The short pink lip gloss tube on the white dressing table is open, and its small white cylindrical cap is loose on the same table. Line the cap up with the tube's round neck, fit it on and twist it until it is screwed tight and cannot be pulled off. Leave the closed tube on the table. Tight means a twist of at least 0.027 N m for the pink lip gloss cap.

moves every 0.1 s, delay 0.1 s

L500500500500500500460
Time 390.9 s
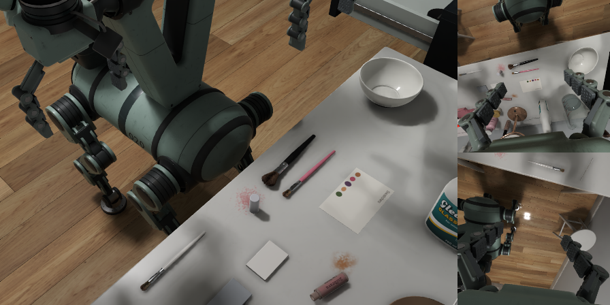C550 R448621372500600500432500426116e368578394 L535612407500600500567500574116e563572485

L500502497500498500460
L500505493499495501460
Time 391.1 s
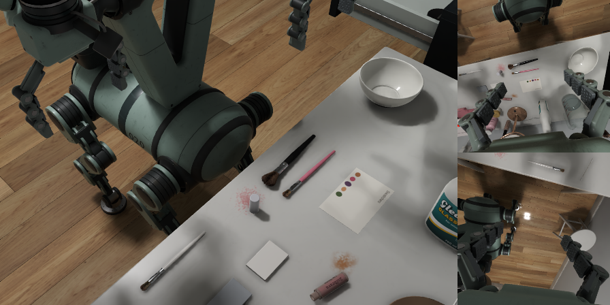C550 R448621372500600500432500426116e368578394 L535612407500600500567500574116e563572485

L501510485497490502500
R500500500500500500460 L502515476496484503500
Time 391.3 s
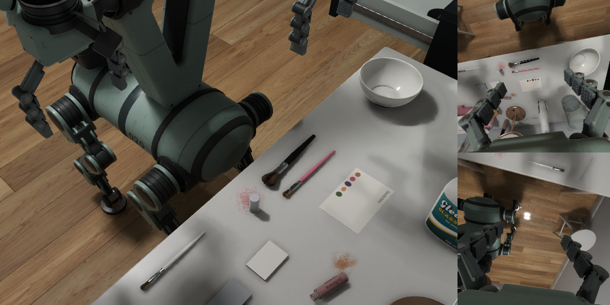C550 R448621372500600500432500426116e368578394 L535614404499600498561502579113e563573483

R504502500500500500460 L503521468495479504460
R509505499500500500460 L503525462494475505460
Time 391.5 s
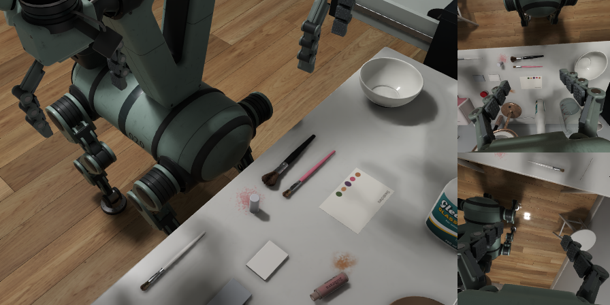C550 R448621372500600500432500426116e368577394 L536619397496600494547507588090e563575480

R518511498500501500500 L504527460494473506460e497511483
R528517497500501500460 L504527459494473507470e496511482
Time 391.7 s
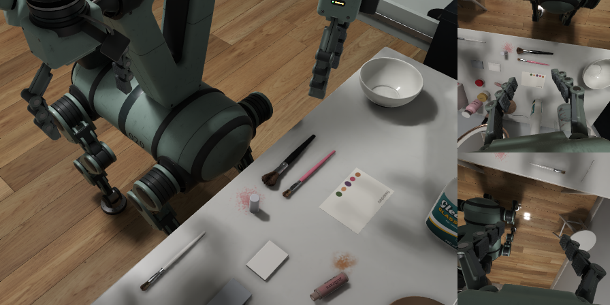C550 R451622371500600500432500426108e369577394 L536623390494599491533511594068e562577478

R537522496500501500460 L503527458495472508500
R543525496500502499460 L503527458495472508500
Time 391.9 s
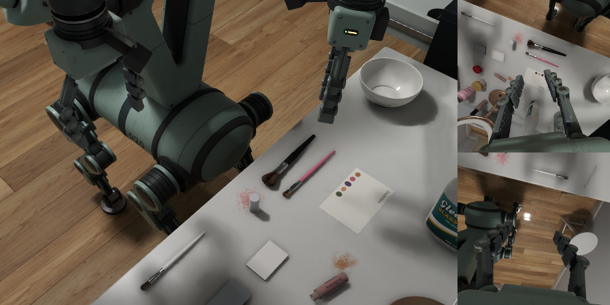C550 R460628370499600500432499427076e378570390 L537631379490598484506516598046e561581471

R546526495500502499460 L503527458495473509500
R546526495500502499462e544487481 L504526459495473510500
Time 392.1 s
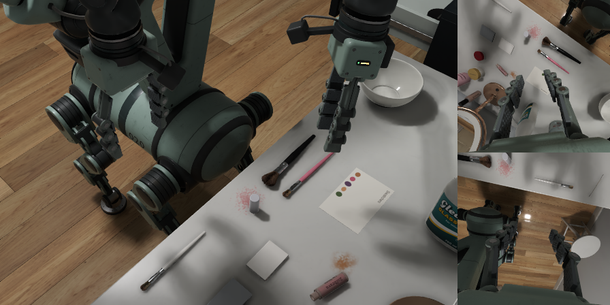C550 R467632370499600500431499428067e382568389 L538635372489597480490518598046e560583468

R546527496500502499500e544497476 L504527459496473510500
R547527496500502498500e543505473 L503527458496473511500
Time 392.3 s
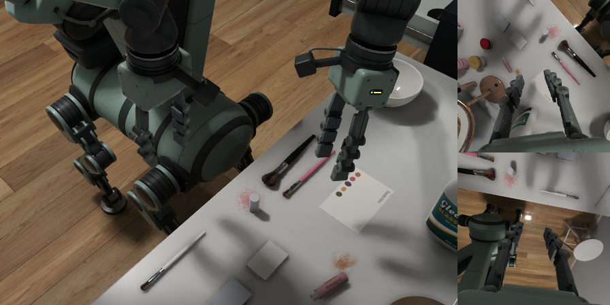C550 R478638369498600500430499429040e393564384 L539641363485596475469519593046e558588464

R547527495500502498500e543510473 L503527458496473512500
R547527495e543516473 L504527458497473513500
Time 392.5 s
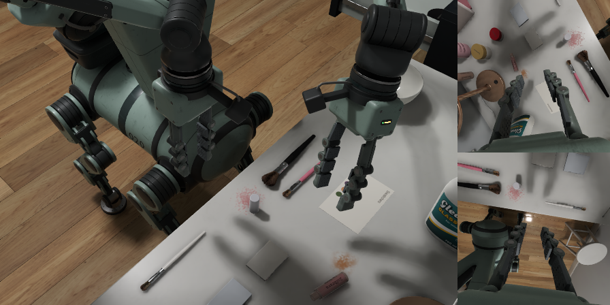C550 R488644368499600500429499430034e403565379 L539647353483594470449518584046e556592458

R543526496500502498500e540521475 L503525462498476512500
R539523496e535522479 L503521467498480511500
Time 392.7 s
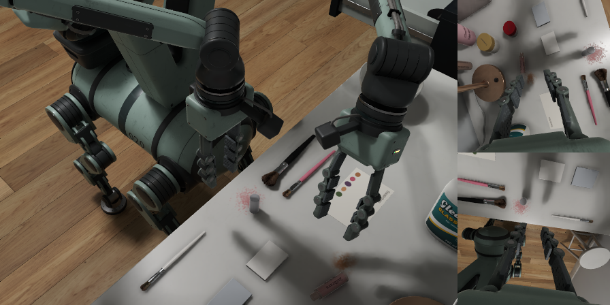C550 R498650367499600500428499431034e414568373 L540653345480591465432513572046e553599453

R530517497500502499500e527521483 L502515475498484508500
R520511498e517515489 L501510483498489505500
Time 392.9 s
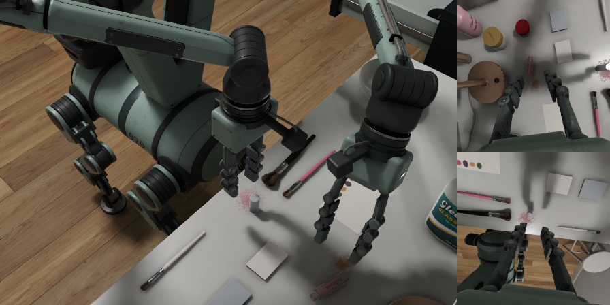C550 R507656366499600500427499432034e425574366 L541658337478589460420507559046e546606446

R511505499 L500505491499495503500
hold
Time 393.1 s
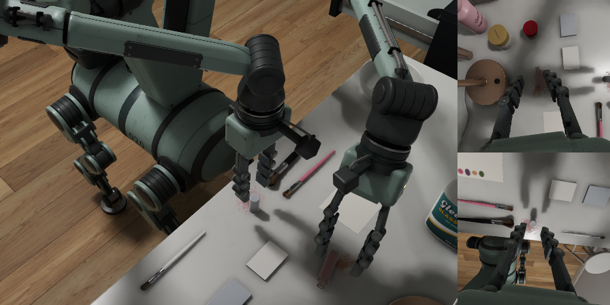C550 R509657366499600500426500432034e427576366 L541659335478588459417505556046e546607445

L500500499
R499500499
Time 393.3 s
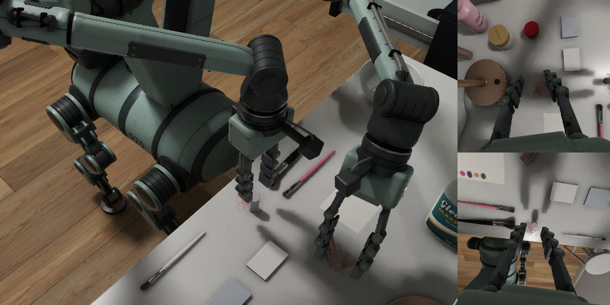C550 R510657366499600500426500432034e428576365 L540659335477588459417505556046e545608444

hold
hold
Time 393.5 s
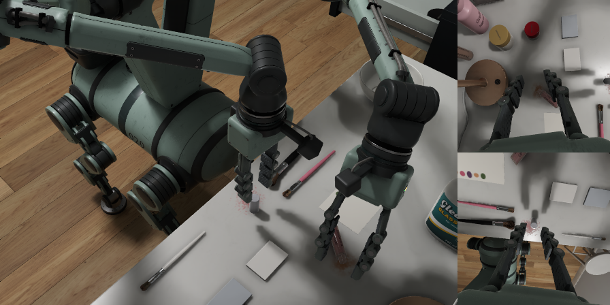C550 R510657366500600500426500432034e427576365 L541659334477588459417505556046e544608444

L502497505500498500506
L503494511500497500500
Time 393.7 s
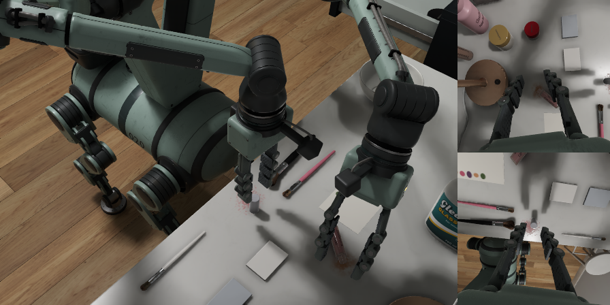C550 R510657366500600500426500432034e427576365 L541659335478588459416505555046e546607445

L505492520500496501500
L506494528501495502500e530480529
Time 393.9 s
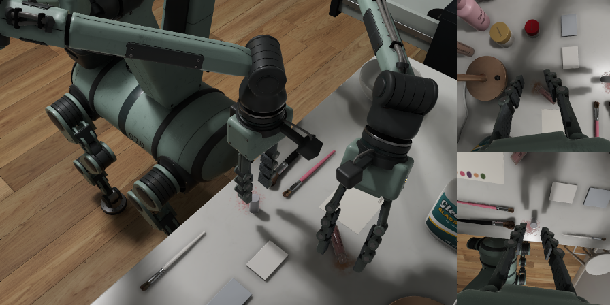C550 R510657366500600500426500432034e427576365 L542657339479588458415505552050e552604450

L507500532502494503500
L506505531502494503500
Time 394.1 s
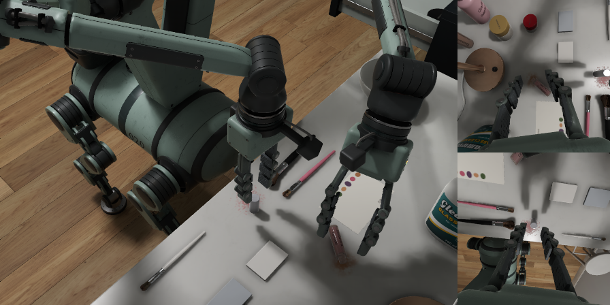C550 R510657366500600500426500432034e427576365 L543657345479588458413503549052e555601454

L505507523501495502500
L503507514501497501500
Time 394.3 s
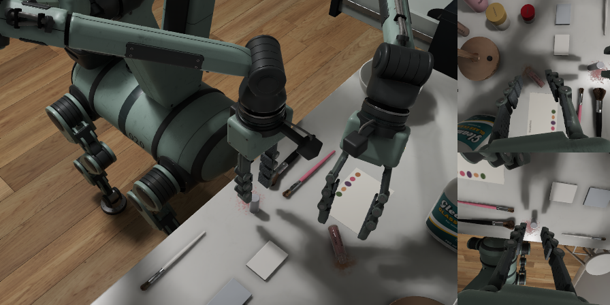C550 R510657366500600500426500432034e427576365 L544658351480588457411501545052e561599461

L501504506
L501502502
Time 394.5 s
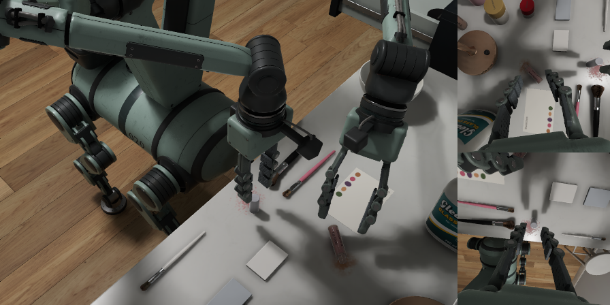C550 R510657366500600500426500432034e427576365 L545659353480588457410501543052e564598464

hold
L500500500
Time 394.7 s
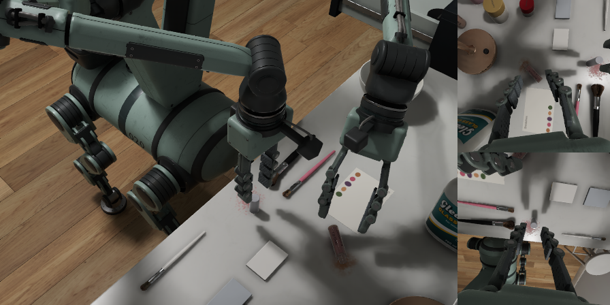C550 R510657366500600500426500432034e427576365 L545660354480588458410500543052e564598464

R500501500
R500505500 L499505499
R500510500 L499510498
